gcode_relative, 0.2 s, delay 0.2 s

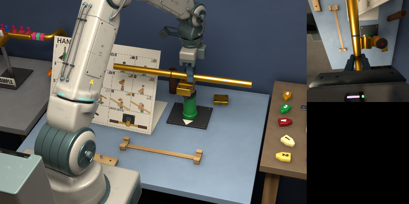R 568 -165 1029, 0 0 -100, 100 1 0, 22. Base. Camera -552 -460 1860, 73 28 -63, 31 -95 -6

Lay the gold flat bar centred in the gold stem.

G91 G1 X4.1 Y-1.5 Z-15.8 A0.0 B0.0 C0.0 S0.0
